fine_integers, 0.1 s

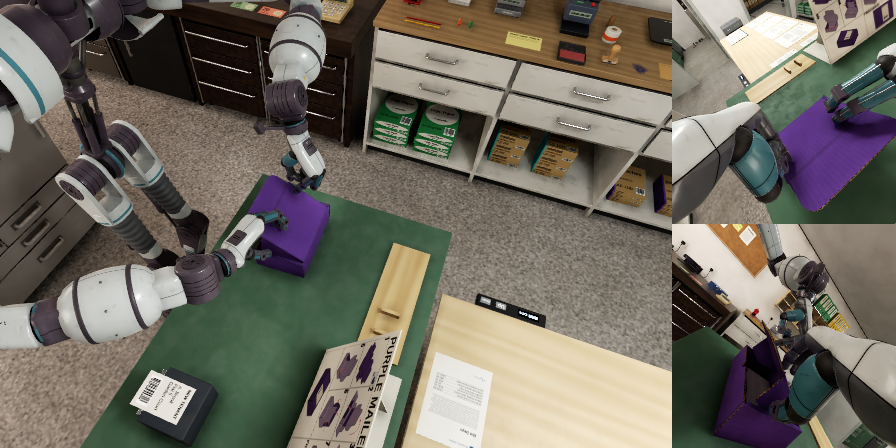R 551 -113 955, 31 53 -79, 9 81 58, 59, tips 21 18 153, 30 97 155, 6 98 154. L 551 54 980, -28 -9 -96, -94 21 25, 0, tips 29 -54 100, 26 -60 154, 8 -54 93. Base. Camera 903 -651 1879, -19 56 -81, 94 35 3
55060,-11300,95532,2604,27314,8524,5877,2146,1829,15316,2978,9707,15461,571,9786,15435,55086,5407,97952,18131,-22160,-1562,0,2947,-5443,9993,2592,-5996,15373,827,-5420,9323,0,0,0

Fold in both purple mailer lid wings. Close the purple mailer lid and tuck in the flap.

55937,-12365,97424,2700,27281,8494,5863,2120,1799,15316,2933,9672,15459,569,9791,15435,54872,4957,97699,17806,-22776,-2024,0,2946,-5466,9995,2592,-5979,15394,895,-5412,9311,17,-15,0
